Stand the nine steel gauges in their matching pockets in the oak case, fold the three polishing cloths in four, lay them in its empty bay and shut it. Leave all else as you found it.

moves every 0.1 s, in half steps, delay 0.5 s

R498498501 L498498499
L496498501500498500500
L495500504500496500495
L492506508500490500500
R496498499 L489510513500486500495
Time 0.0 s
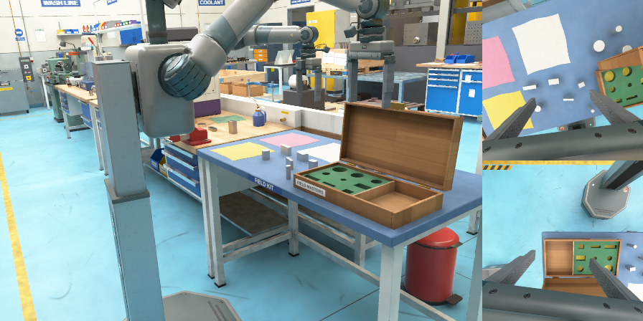C517 R589548538500600500459500591128e527454591 L569565684500600500542500409128e490495719

L486516518500478500500
L484520525500472500492
L479524531500466500500
L477528535500460500494
L475530538500456500500
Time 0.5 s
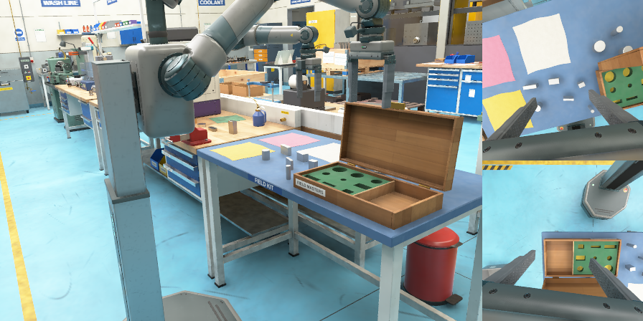C517 R589548538500600500459500591128e527454591 L568565684500600500544500410118e490496719

L475532538500456500493
L475532538500454500500
L475534538500454500493
L475534538500454500500
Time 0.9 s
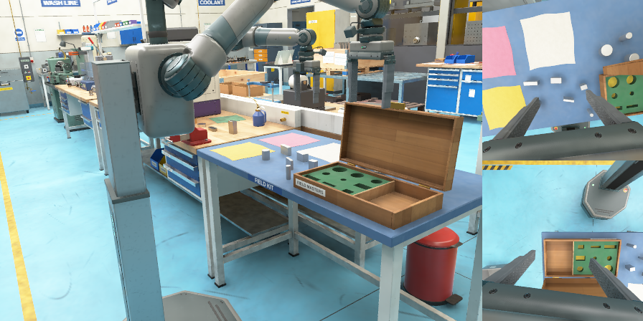C517 R589548538500600500459500591128e527454591 L566569688500600500557500418104e487497723

L475532538500456500493
L475532538500456500500
L475532538500456500493e479512522
L475532538500454500500e481510520
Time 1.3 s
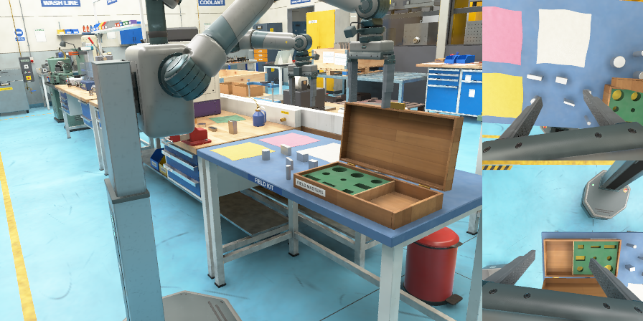C517 R589548538500600500459500591128e527454591 L562575695499600500577500436090e484499728

L476532540502454499493
L475532538502454499500
L475532538500456500494
L475532538500456500500
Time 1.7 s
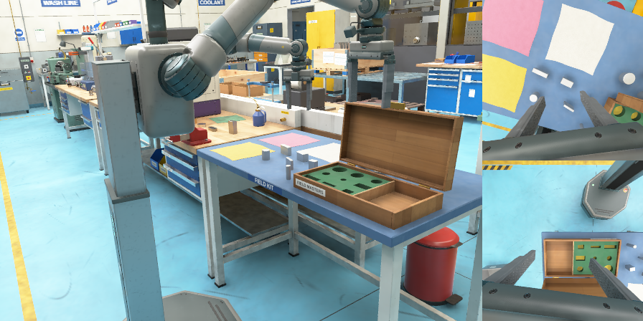C517 R589548538500600500459500591128e527454591 L559579700499600500589500454076e480501732

L475532538500456500493
L475532538500454500500
L475532538500454500494
L475538538500454500500
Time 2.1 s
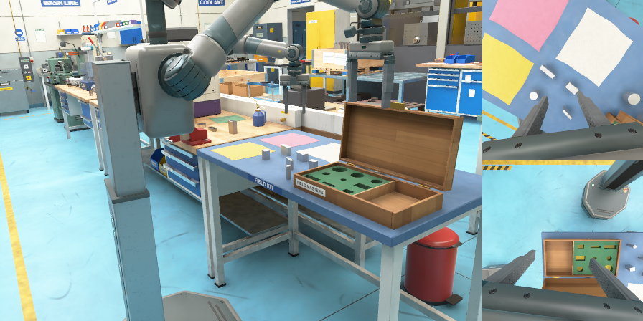C517 R589548538500600500459500591128e527454591 L555585707500600500598500480063e476502736

L477548537500456500500
L478564535500458500500
L480578532500460500497
L483582528502464499500e498540507
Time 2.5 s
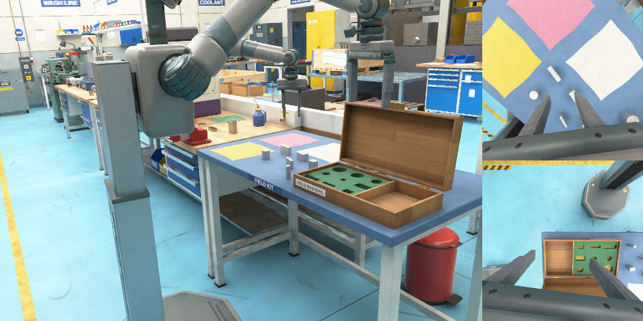C517 R589548538500600500459500591128e527454591 L552591713499600500600501504050e473505739

L487574522501470498500e503536503
L490560517501478498500
L492544510500484500500
L493528506500490500500
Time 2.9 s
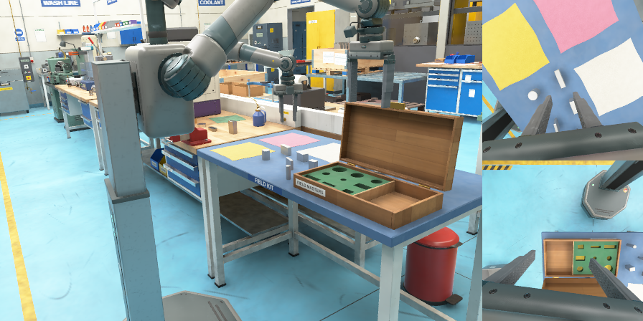C517 R589548538500600500459500591128e527454591 L549598718499600500597501524047e470509742

hold
L498504501
hold
hold
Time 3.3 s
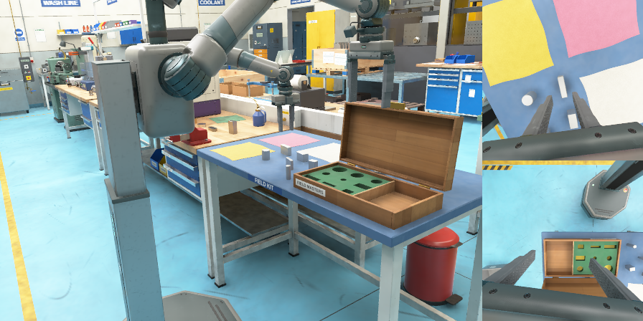C517 R589548538500600500459500591128e527454591 L547610722500600500592500540047e469514743

hold
hold
hold
L497496497
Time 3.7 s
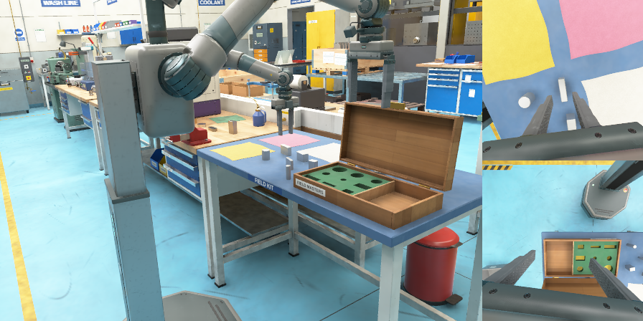C517 R589548538500600500459500591128e527454591 L547612723500600500591500542047e469515743

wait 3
L498498499
L498504499
L498514499
L498528499
L498544499
L498558501
L498568501
L498570501
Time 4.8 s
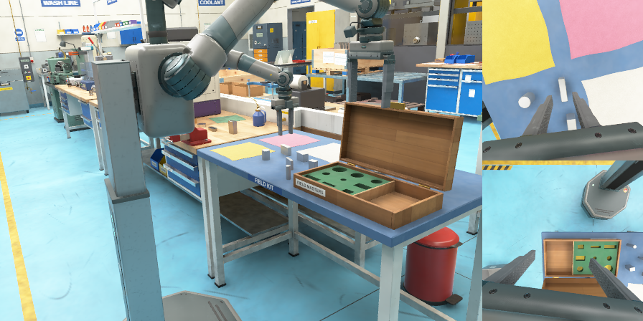C517 R589548538500600500459500591128e527454591 L547613723500600500591500542047e469515743

L498564501
L498550501
L498534501
L498520499
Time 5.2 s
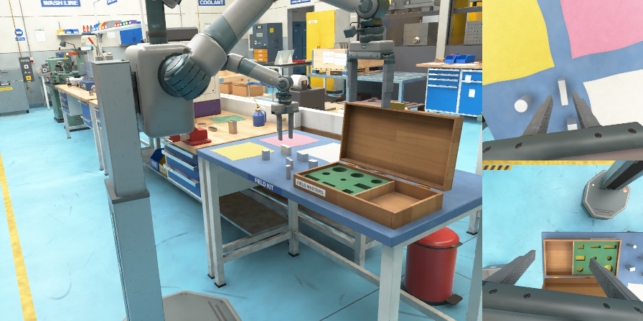C517 R589548538500600500459500591128e527454591 L547621723499600500591501542047e470520742

hold
hold
hold
hold
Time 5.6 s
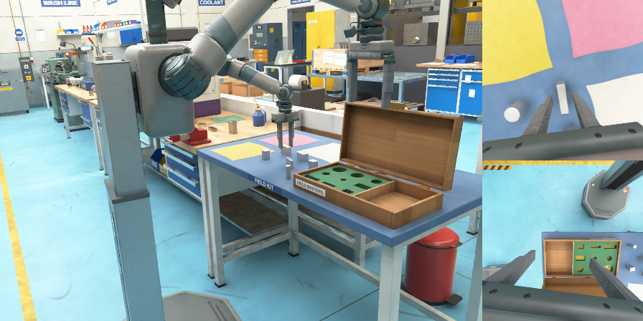C517 R589548538500600500459500591128e527454591 L547630723499600500591501542047e472526741

L498498499499500498460
L498498499499500498460
L498498499499500498470
L498498499500500500500
hold
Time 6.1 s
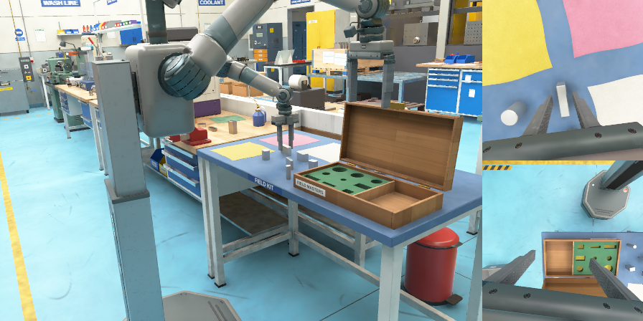C517 R589548538500600500459500591128e527453591 L547631723500600500591500542047e472526741

hold
L498490499
L498480499
L498460499
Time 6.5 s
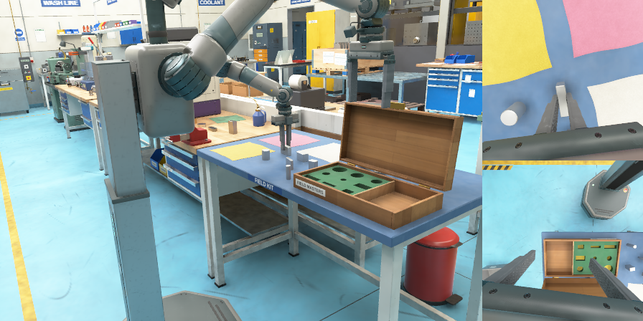C517 R589548538500600500459500591128e527454591 L547631723500600500591500542020e471526742

L499438498e501466502
L499416498e495452504
L498400492
L503392472
L506396445500498500500
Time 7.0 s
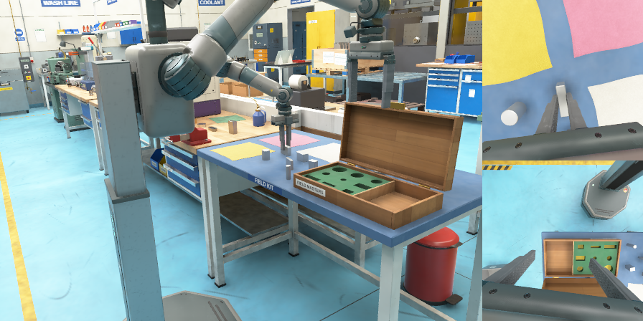C517 R589548538500600500459500591128e527454591 L547631723500600500591500542020e471526742

L507422413
L509452388500496500500
L511476373500496500500e554482456
L513488366500496500500e564490447
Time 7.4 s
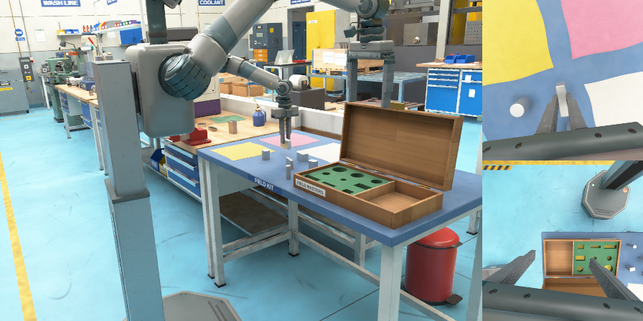C517 R589548538500600500459500591128e527454591 L547619723500600500591500542020e469517743

L512490364500496500500e565488443
L512492362500496500500
L512492362500496500500
L512494362500496500500
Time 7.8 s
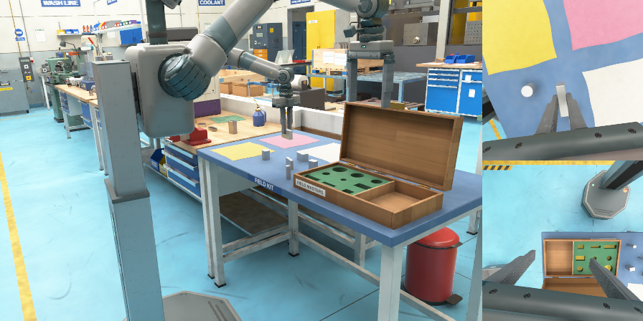C517 R589548538500600500459500591128e527454591 L548608708500600500590500544020e474512739

L511494364500496500500
L511494364499494498500
L511494364e561498421
L511494364498496499500e560502417
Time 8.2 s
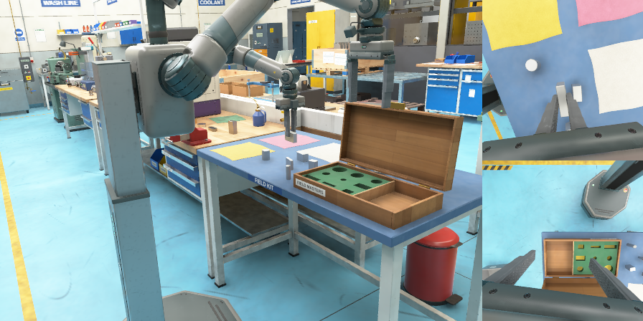C517 R589548538500600500459500591128e527454591 L551607687500600500589500546020e483510730

L512494364498496501500e562504408
L512494364498496501500e559506405
L512494364500496500500
L511494364499496498500
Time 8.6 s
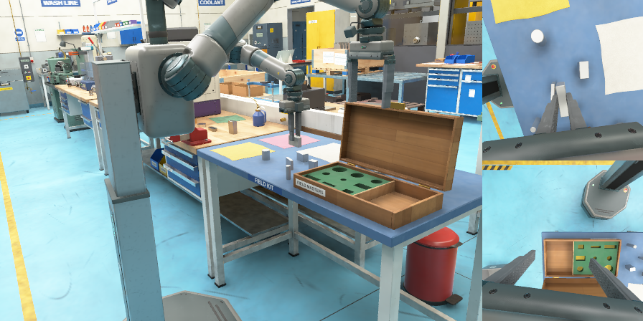C517 R589548538500600500459500591128e527454591 L553607669500600501588500548020e493510719

L511494364499496498500
L511494366499496498500
L511494366500496500500
L510496369500494500500
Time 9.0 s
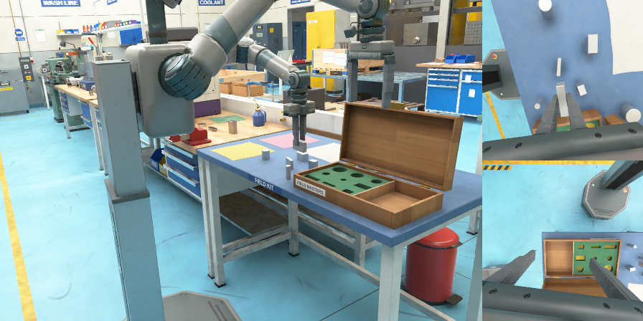C517 R589548538500600500459500591128e527453591 L555607645500600500587500550020e502510705

L508508379
L507526398
L504542432
L503552464
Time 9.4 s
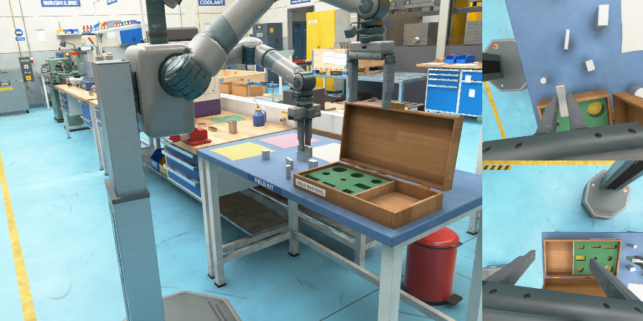C517 R589548538500600500459500591128e527453591 L557607627500600500586500552020e509511689

L501548487
L499536498
L498520501
hold
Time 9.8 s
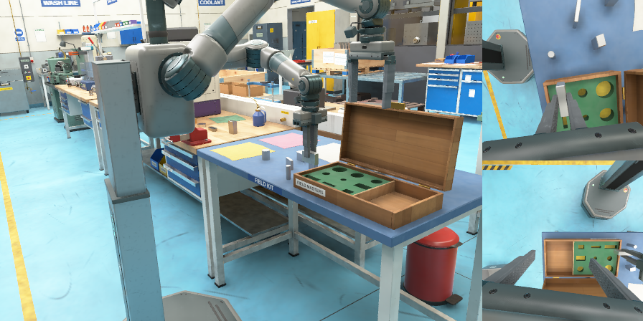C517 R589548538500600500459500591128e527453591 L559610607500600501584500554020e514515674

L496500501
hold
hold
hold
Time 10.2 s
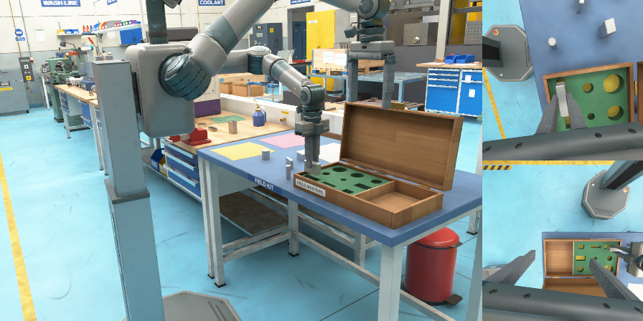C517 R589548538500600500459500591128e527453591 L560617606500600500584500554020e514520671

hold
hold
L497494503
L495494504
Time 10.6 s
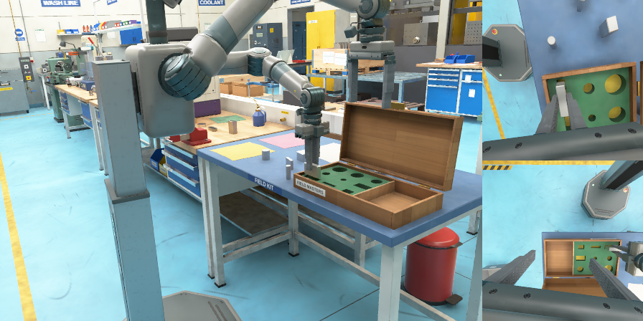C517 R589548538500600500459500591128e527453591 L560618606500600500584500554020e514521671

hold
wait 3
L498496501
L498500501
L496504501
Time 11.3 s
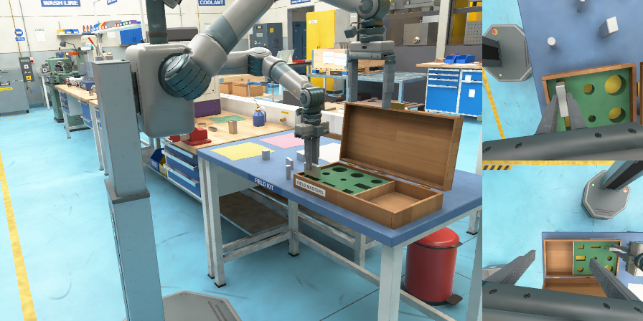C517 R589548538500600500459500591128e527453591 L559618606500600500584500554020e514521672

L496508501
L496508501
L498508501
L498508501
L498508501
L496508501
L496508501
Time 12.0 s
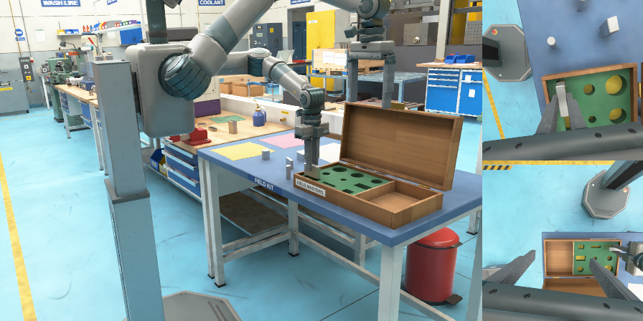C517 R589548538500600500459500591128e527453591 L559620606500600500584500554020e514522672

L496508501
L496508501
L496510501
Re506508500 L496510501e500508494
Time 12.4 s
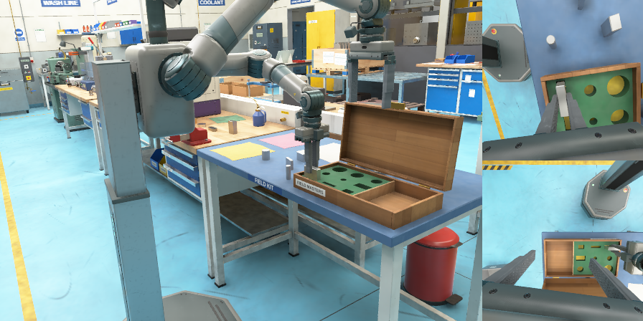C517 R589548538500600500459500591128e527453591 L560622606500600500584500554020e514523671

L496510501e500504494
L498508501e500504494
Re506508500 L498506501e501508496
L496494501
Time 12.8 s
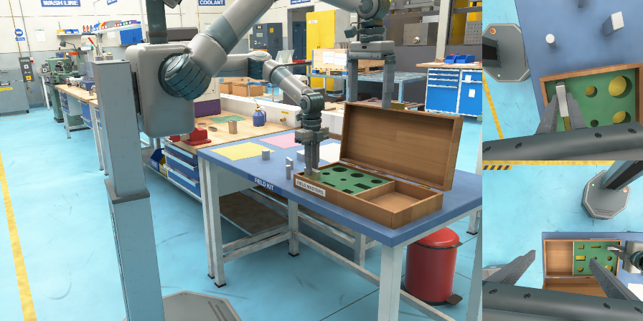C517 R589548538500600500459500591128e527453591 L560624606500600500584500554020e514525671

hold
hold
hold
hold
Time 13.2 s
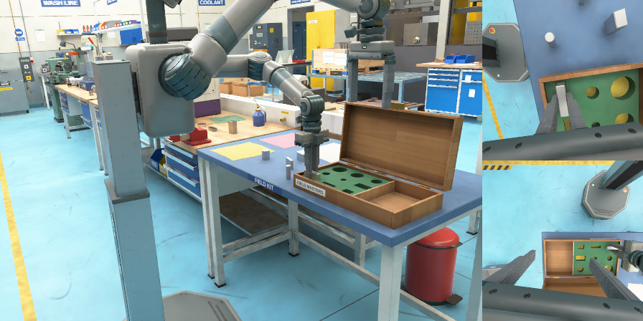C517 R589548538500600500459500591128e527454591 L560626606500600500584500554020e514525671

hold
L498494501500500500510
L498498501
hold
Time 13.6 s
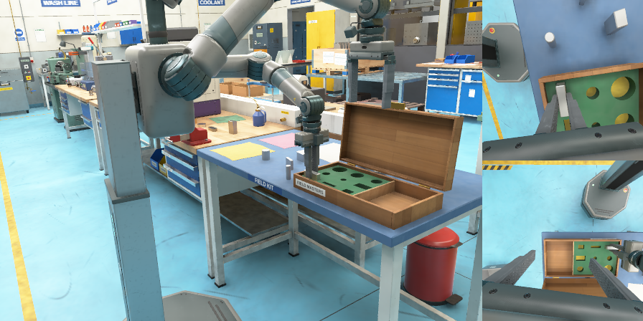C517 R589548538500600500459500591128e527454591 L559626606500600500584500554020e514525671

hold
hold
hold
hold
L496490501
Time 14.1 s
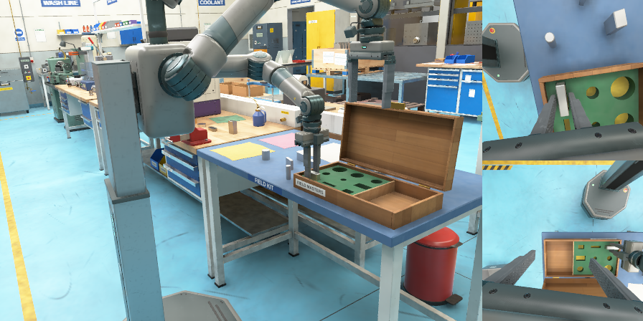C517 R589548538500600500459500591128e527454591 L560625606500600500584500554030e514525670

L496480501
L498464501
L496450501
L497432505
L495418512
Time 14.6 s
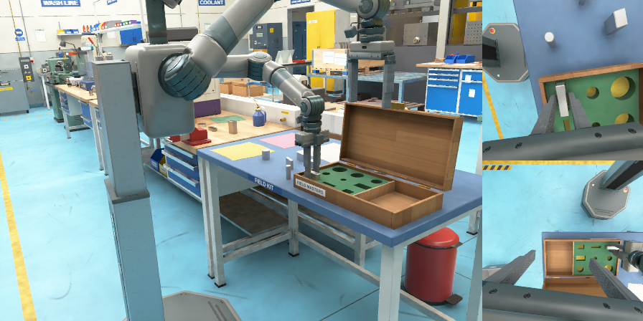C517 R589548538500600500459500591128e527454591 L559626606500600500584500554030e514525670

L489418536499504498500
L483428565499508498500
L475452592500512500500
L472472609500514500503
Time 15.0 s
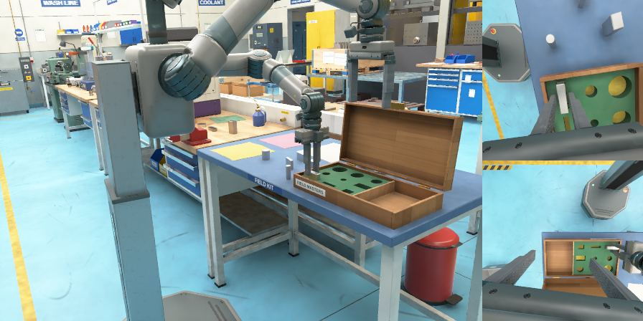C517 R589548538500600500459500591128e527454591 L559621606500600500584500554030e514521671

L470488616501514502500
L470496618500514500500
L470498618501514502500e459490598
L468498619500516500500
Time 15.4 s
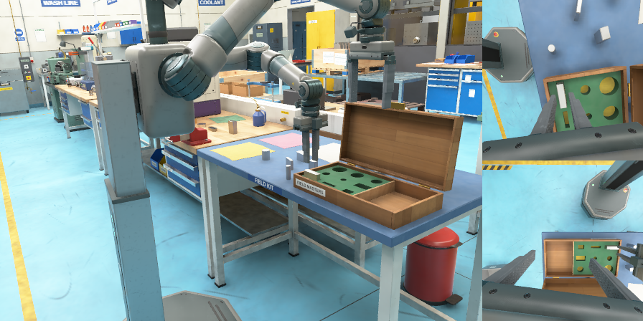C517 R589548538500600500459500591128e527454591 L558609612501600500586499552030e512513681

L468498619500516500500
L469498621500516500503
L469500621501516502500
L471500620501514502500
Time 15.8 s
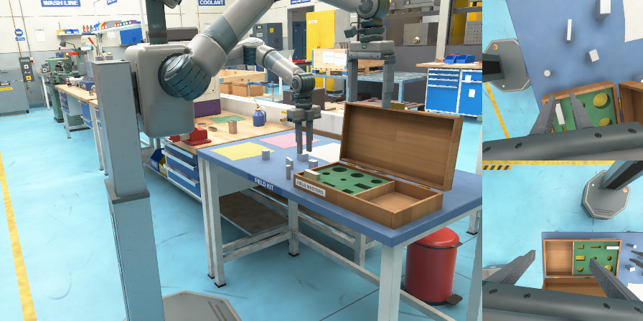C517 R589548538500600500459500591128e527454591 L554607629501600500589499545033e506510697

L471504612501514502500
L474508601500512500500e452504565
L479522574500510500500
L486536545
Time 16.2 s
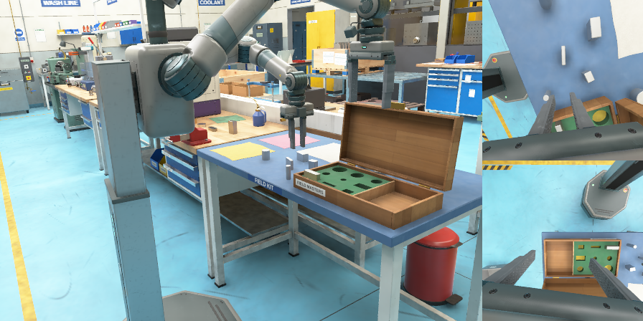C517 R589548538500600500459500591128e527454591 L550607650501600500593499536036e498509712

L493540521
L496534507
L499522502
hold
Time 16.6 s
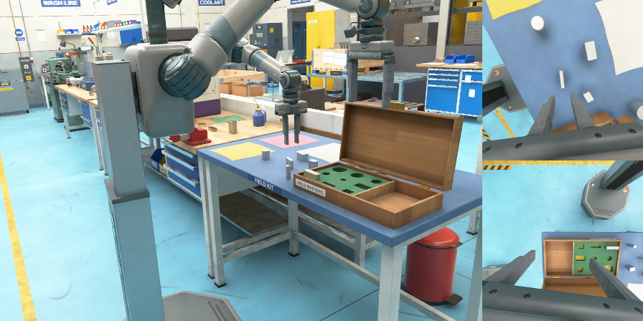C517 R589548538500600500459500591128e528454591 L546608665500600499595500530036e490509723

hold
hold
hold
hold
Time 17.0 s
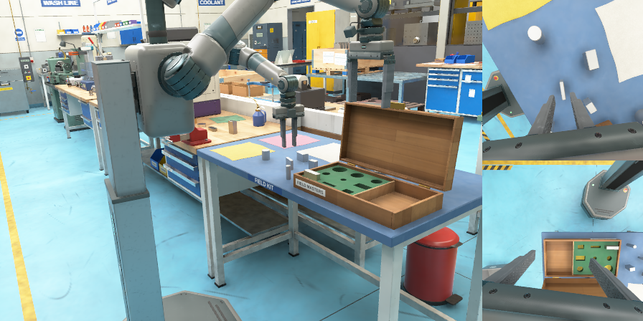C517 R589548538500600500459500591128e528454591 L545614669500600499596500529036e489513725

L498498499
L499498498
hold
L499498498
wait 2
L498504499
L498512499
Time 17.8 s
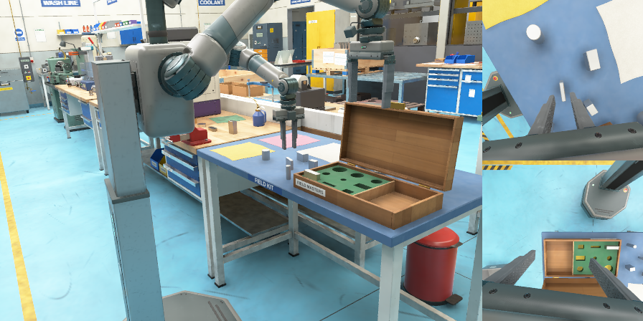C517 R589548538500600500459500591128e528454591 L545615669500600500596500529036e490513724

L496524499
L496536499
L496550499
L496560499
L498560501
L498554501
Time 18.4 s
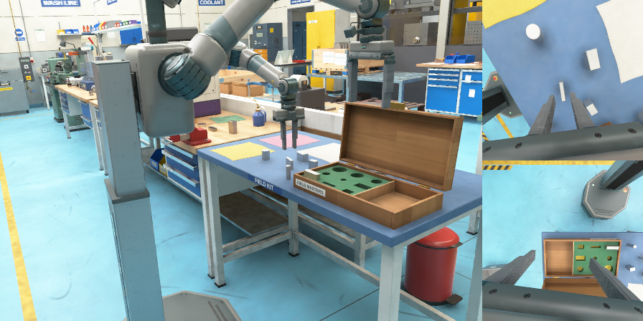C517 R589548538500600500459500591128e528454591 L545616669500600500596500529036e490514724

L498542501
L496530499
L496518501
hold
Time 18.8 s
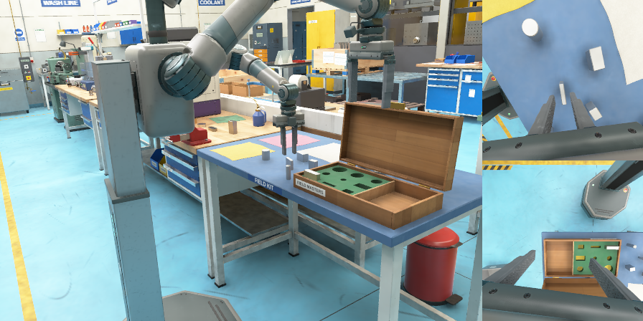C517 R589548538500600500459500591128e528454591 L545625668500600500596500529036e491520723

L498502501
hold
hold
L498498499500500500464
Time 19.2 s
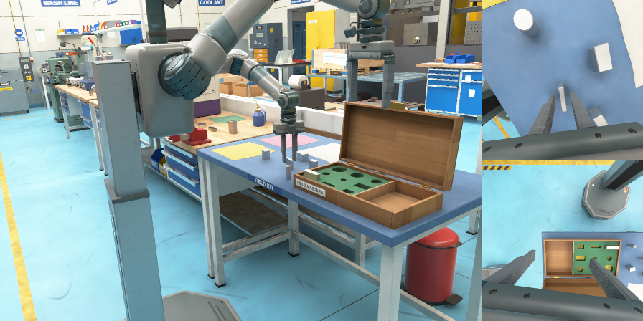C517 R589548538500600500459500591128e528454591 L545631669500600500596500529036e492524723

hold
hold
hold
hold
hold
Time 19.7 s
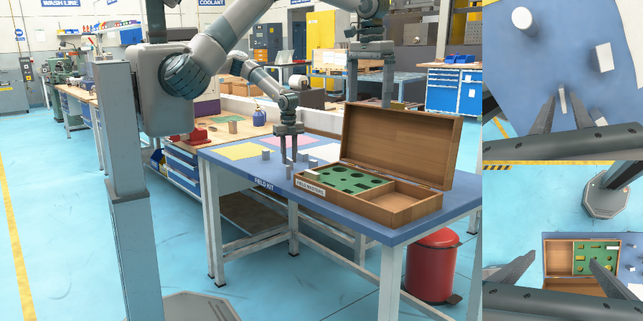C517 R589548538500600500459500591128e528454591 L545631669500600500596500529025e492524723

L498490499
L498480499
L500464500
Re506506500 L498446501e499464502
L498426501
L498408499
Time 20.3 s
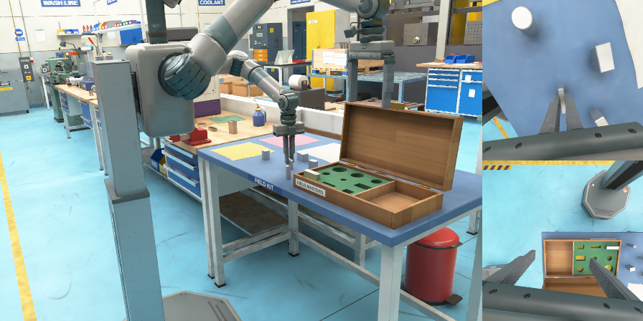C517 R589548538500600500459500591128e528454591 L545631669500600500596500529011e492524723

L503396487
L508394469500498500500
L517414439500494500500
L526440414500490500500
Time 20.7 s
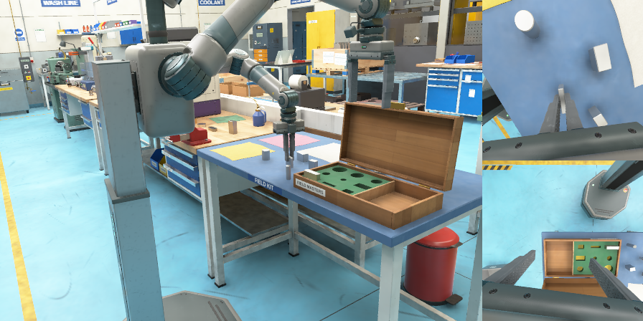C517 R589548538500600500459500591128e528454591 L545625669500600500596500529011e491519723

L533468393500488500500e558490418
L537484384500488500500e563500406
L538492380499488498500e562502400
L536494380499488498500
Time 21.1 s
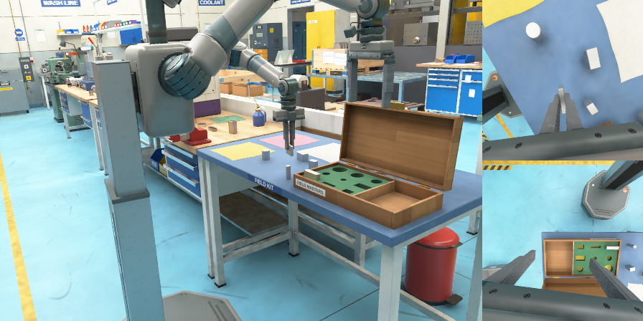C517 R589548538500600500459500591128e528454591 L546611666500600499596500529011e491510722

L536494380499488498500
L536494380499488498500
L536496380499488498500
L536496380499488498500
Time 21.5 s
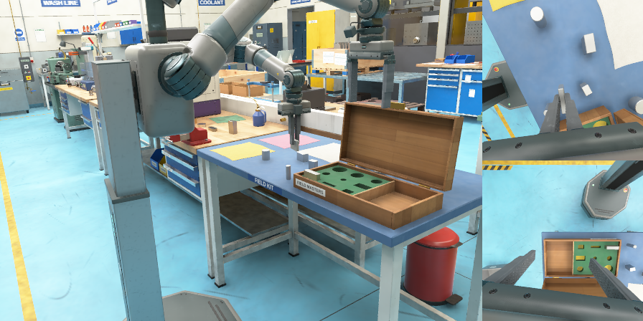C517 R589548538500600500459500591128e528454591 L551606651500600500594500535011e500509709

L536496380499488498500
L536496380499488498500
L536496380499488498500
L536494380499488498500
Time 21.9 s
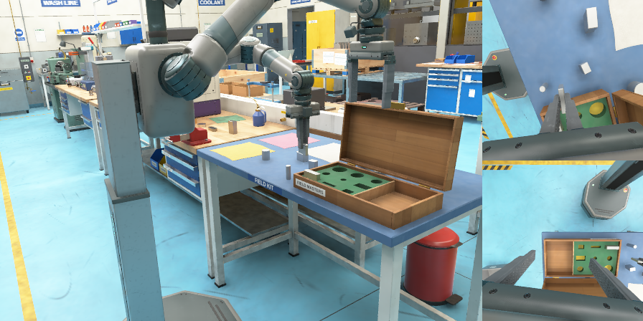C517 R589548538500600500459500591128e527454591 L558606630500600500591500542011e508510693

L536494380499488498500
L535500385499488498500
L531518400499490498500
Re506504498 L524538421499492498500e501576406
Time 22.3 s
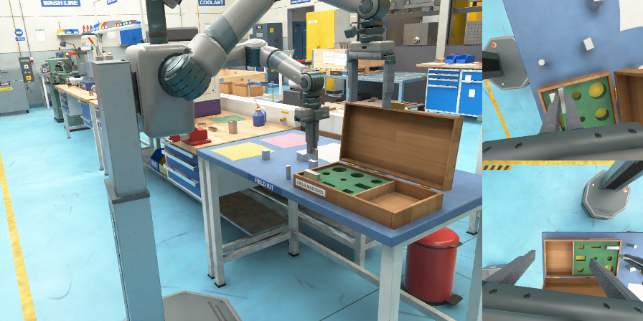C517 R589548538500600500459500591128e527454591 L563606614500600500588500547011e513513676

L513554451e497592443
L506558476e495594468
L498550494e496574485
L496538501e497554488
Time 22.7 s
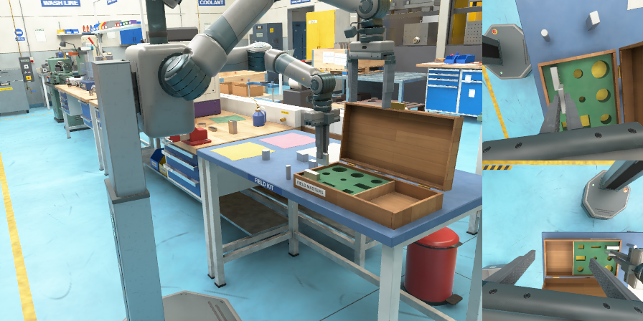C517 R589548538500600500459500591128e527454591 L570606593500600500585500553011e516517656

hold
hold
L496500499
hold
